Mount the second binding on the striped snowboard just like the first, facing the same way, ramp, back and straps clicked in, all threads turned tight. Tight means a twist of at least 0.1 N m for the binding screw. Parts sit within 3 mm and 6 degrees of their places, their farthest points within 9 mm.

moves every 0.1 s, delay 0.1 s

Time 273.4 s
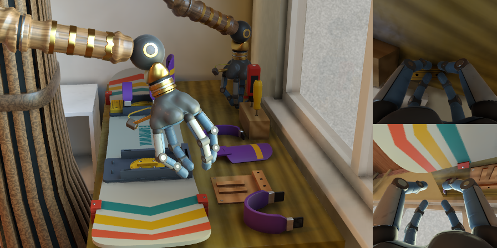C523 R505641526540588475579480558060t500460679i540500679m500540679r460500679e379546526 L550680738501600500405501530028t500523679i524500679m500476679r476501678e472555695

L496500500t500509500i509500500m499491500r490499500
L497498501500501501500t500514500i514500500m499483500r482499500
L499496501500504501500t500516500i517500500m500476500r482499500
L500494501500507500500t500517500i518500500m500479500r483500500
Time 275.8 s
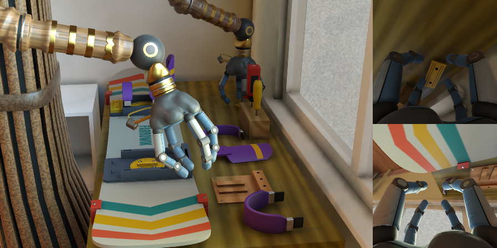C523 R505640526540588475579480558060t500460679i540500679m500540679r460500679e379546526 L552678741499600500502500600084t500552679i551500678m500448678r448500678e473553702

L501499502500516499500
L500499502500515500500
L500499501500511500500
L500499501500507500500
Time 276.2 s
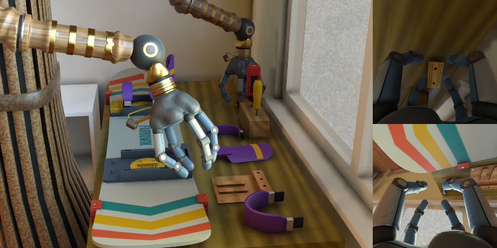C523 R505640526540588475579480558060t500460679i540500679m500540679r460500679e379546526 L553678742500600500525500597084t500552679i551500678m500448678r448500678e474553703

hold
hold
L498499500500500500500
hold
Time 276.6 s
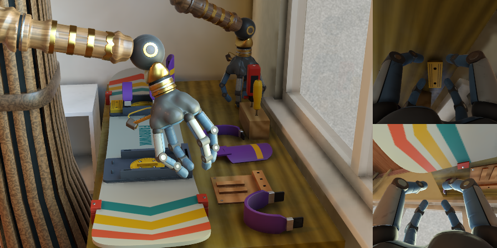C523 R505640526540588475579480558060t500460679i540500679m500540679r460500679e379546526 L553678742500600500529500596084t500552679i551500678m500448678r448500678e474553703

L499500500
L499502500
L499504500
L499507500500500499500
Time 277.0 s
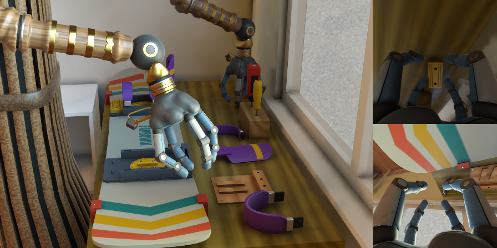C523 R505640526540588475579480558060t500460679i540500679m500540679r460500679e379546526 L553679742499600500530500596084t500552679i551500678m500448678r448500678e475552704

L498509500
L496508499
L494504499
L490501499
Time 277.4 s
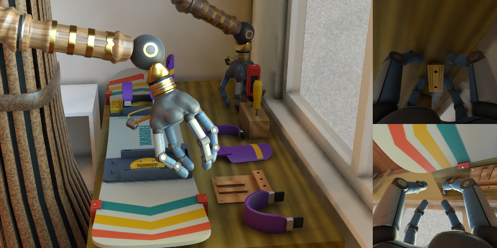C523 R505640526540588475579480558060t500460679i540500679m500540679r460500679e379546526 L552683742500600500530500596084t500552679i551500678m500448678r448500678e475552705

L487500499r500500501
L484500499e486510489
L484500499
L486500499r503500500
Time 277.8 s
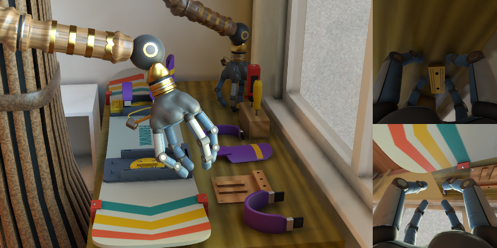C523 R505640526540588475579480558060t500460679i540500679m500540679r460500679e379546526 L546683742500600500530500596084t500552679i551500678m500448678r446500679e468557701

L490500499
L495500500
Lr503499499
L499499500
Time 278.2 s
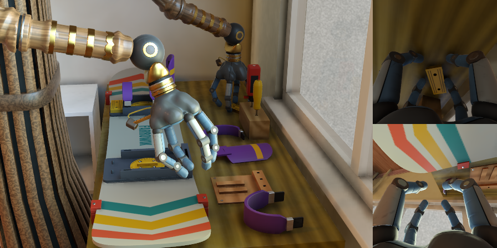C523 R505640526540588475579480558060t500460679i540500679m500540679r460500679e379546526 L544683742500600500530500596084t500552679i551500678m500448678r448500679e465558700

hold
hold
L500499498500497500500r500499500
L502500494500494500500
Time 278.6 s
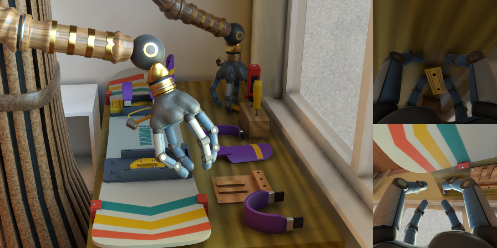C523 R505640526540588475579480558060t500460679i540500679m500540679r460500679e379546526 L544683742500600500529500596084t500552679i551500678m500448678r449500679e465558700

L504500491500491500500r499500500
R499500500 L506499489500490500500
L507499489
L505499490500502500500
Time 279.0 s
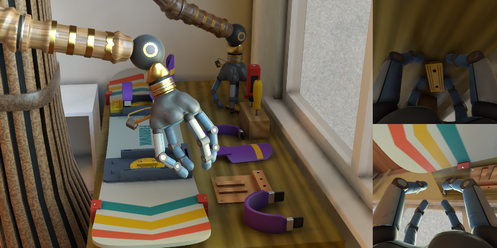C523 R505641526540588475579480558060t500460679i540500679m500540679r460500679e379546526 L546683737500600500516500599084t500552679i551500678m499448678r449500679e467557698

L502499492500508500500
L499500494500512500500
L497500494500514499500
L496499495500515499500
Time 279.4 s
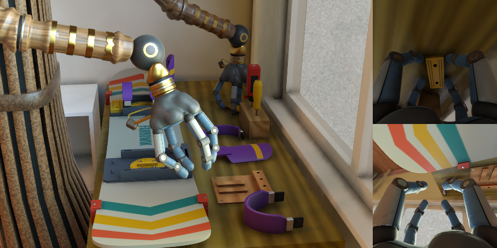C523 R505641526540588475579480558060t500460679i540500679m500540679r460500679e379546526 L547683734500600500529500596084t500552679i551500678m500448678r449501679e465558697

L496499496500512500500
L497499497500508500500
L498500499500504500500
hold
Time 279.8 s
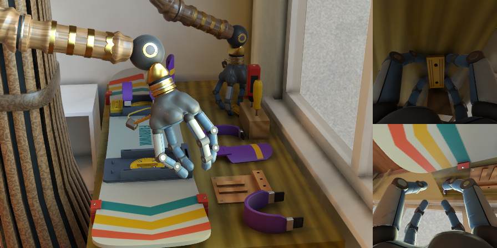C523 R505641526540588475579480558060t500460679i540500679m500540679r460500679e379546526 L546683732500600501544499590084t500552679i551500678m500448678r448500679e463559697

hold
hold
L500499499
L501499498499499500500
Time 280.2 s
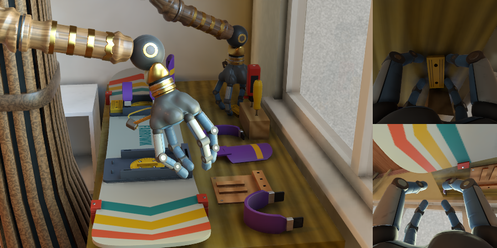C523 R505641526540588475579480558060t500460679i540500679m500540679r460500679e379546526 L546683732500600500544500590084t500552679i551500678m500448678r448500679e463559697

L502499496499498500500
L503499496500497500500
L503499496500498500500
L502499497
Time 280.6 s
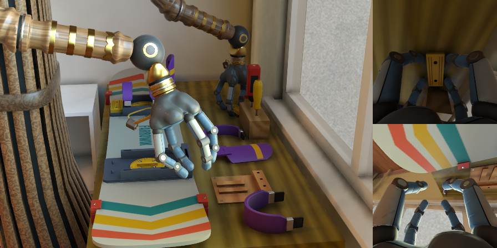C523 R505641526540588475579480558060t500460679i540500679m500540679r460500679e379546526 L547683730500600500542500591084t500552679i551500678m500448678r448500679e465559697

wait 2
Lt500498500i498500500m500502500r502500500
Lt500495500i496500500m500504500r504500500
Lr504500500
Lt500496500i496500500m500504500r504500500
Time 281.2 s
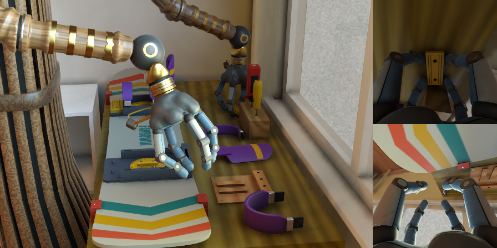C523 R505641526540588475579480558060t500460679i540500679m500540679r460500679e379546526 L548683730500600500542500591078t500548679i549500678m500451678r451500679e465558697

Lt500496500i496500500m500504500r504500500
Lt500496500i496500500r504500500
Lt500496500i496500500m500504500r504500500
L499499500500499500500t500501500i496500500m500504500r504500500
